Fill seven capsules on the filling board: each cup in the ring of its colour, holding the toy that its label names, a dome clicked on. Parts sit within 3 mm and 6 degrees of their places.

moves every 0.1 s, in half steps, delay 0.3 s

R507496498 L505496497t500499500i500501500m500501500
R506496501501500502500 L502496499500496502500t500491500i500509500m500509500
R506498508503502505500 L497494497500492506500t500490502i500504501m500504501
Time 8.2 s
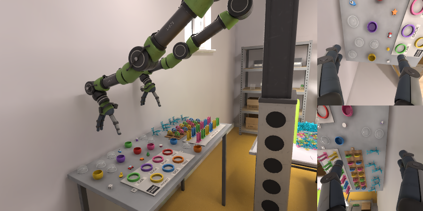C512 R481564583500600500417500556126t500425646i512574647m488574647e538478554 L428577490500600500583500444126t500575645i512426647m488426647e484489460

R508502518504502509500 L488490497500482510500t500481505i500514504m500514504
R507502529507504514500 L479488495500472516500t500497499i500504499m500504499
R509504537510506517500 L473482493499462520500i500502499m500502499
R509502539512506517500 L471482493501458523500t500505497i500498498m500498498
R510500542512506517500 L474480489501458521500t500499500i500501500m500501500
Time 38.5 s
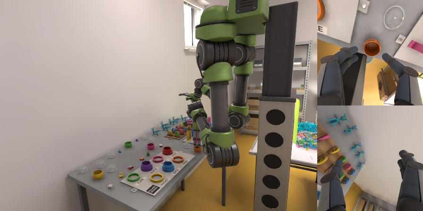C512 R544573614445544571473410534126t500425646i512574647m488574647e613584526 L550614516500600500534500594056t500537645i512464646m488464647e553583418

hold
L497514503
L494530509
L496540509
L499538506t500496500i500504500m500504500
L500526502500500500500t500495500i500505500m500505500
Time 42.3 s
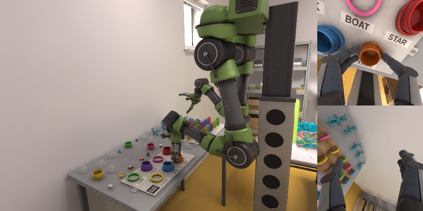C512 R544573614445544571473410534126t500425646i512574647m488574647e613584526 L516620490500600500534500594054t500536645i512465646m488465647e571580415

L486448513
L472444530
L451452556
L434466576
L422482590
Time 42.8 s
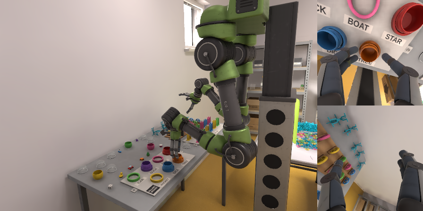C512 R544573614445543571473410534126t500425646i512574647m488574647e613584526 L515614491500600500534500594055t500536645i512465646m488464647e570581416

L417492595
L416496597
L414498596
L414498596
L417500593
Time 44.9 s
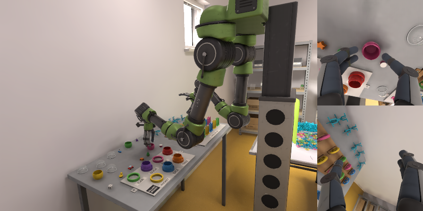C512 R544573614445543571473410534126t500425646i512574647m488574647e614584526 L478617535500600500534500594055t500536645i512465646m488464647e530578457

L500504498t500496500i500504500m500505500
Lt500496500i500504500m500505500
Li500504500m500505500
Lt500501500i500499500m500501500
Lt500497500i500502500m500502500
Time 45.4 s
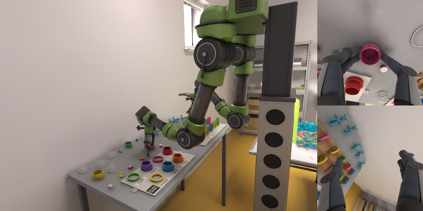C512 R544573614445543571473410534126t500425646i512574647m488574647e614584526 L478622536500600500534500594045t500532645i512469646m488470647e530579456

Lt500493499i500505499m500505499
L500490498t500490498i500508499m500507498
L501472496
L504450484t500490498i500508498m500508498
L511432464
L518434434
L526448403t500491498
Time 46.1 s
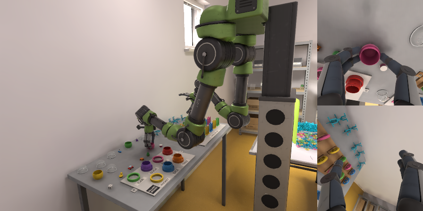C512 R544573614445544571473410534126t500425646i512574647m488574647e614584526 L478619535500600500534500594041t500530645i512471646m488472646e530579457

L531470382
L534486372
L534500370
L534512372
L531526392
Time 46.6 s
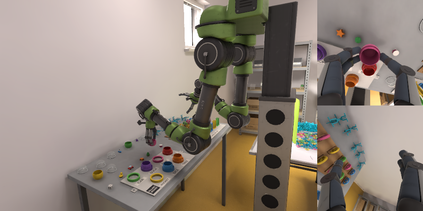C512 R544573614444543571473410534126t500425646i512574647m488574647e614584526 L483608519500600501534500594041t500529645i512471646m488472646e536581449

L524542421
L514552454
L505552479
L502540492t500496499i500504499m500504499
L500524498t500499500i500501500m500501500
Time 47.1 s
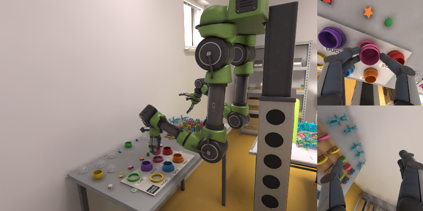C512 R544573614444543571473410534126t500425646i512574647m488574647e613584526 L489613496500600501534499594041t500529645i512471646m488472646e550584434

Lt500502500i500498500m500498500
Lt500503500i500497500m500497500
Lt500503500i500496500m500496500
Lt500505500i500495500m500494500
hold
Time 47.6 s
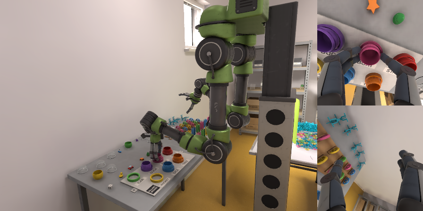C512 R544573614445543571473410534126t500425646i512574647m488574647e613584526 L489620494500600500534500594044t500531645i512470646m488471646e553584432

Li500497500m500496500
hold
L502500499
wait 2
L502500500
hold
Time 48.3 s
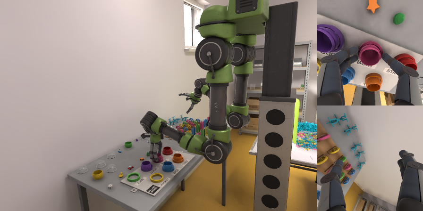C512 R544573614445543571473410534126t500425646i512574647m488574647e613584526 L489620494500600500534500594055t500537645i512465646m488464646e554584432

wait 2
L500482498
L497464503500498500500
L483446520500494500500
L463440542500490500500
L440450566500484500500
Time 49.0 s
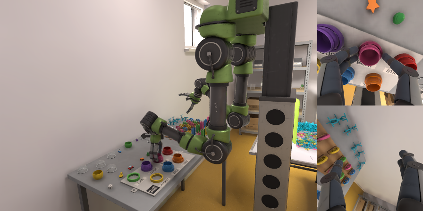C512 R544573614445543571473410534126t500425646i512574647m488574647e613584526 L489619494500600500534500594055t500537645i512465646m488464646e553584433

L426468583500480500500
L417484593500476500500
L414492596500474500500
L414496598502472500500
L412498598501470502500
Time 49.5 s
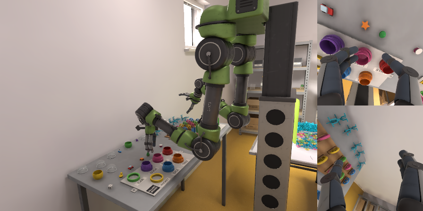C512 R544573614445544571473410534126t500425646i512574647m488574647e613584526 L480609504500600500526500597055t500537645i512465646m488464646e542583440

L412498598501470502500
L412498596501472502500
L412498596501474502500
L415502594501476502500
L423506588501480502500
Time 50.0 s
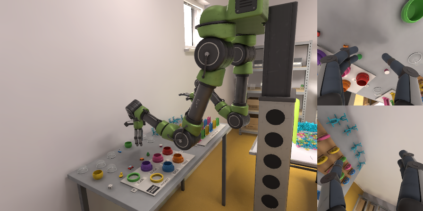C512 R544573614445543571473410534126t500425646i512574647m488574647e613584526 L461609525501600499505501600055t500537645i512465646m488464646e524577456

L434514574501484502500
L454522552
L472528530
L487524511502498500500
L495514503
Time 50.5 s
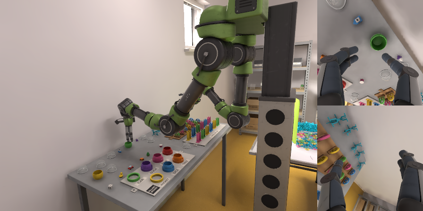C512 R544573614445544571473410534126t500425646i512574647m488574647e614584526 L444610545501600499489501599055t500537645i512465646m488464646e510565471

hold
hold
hold
L501516496
L501532494
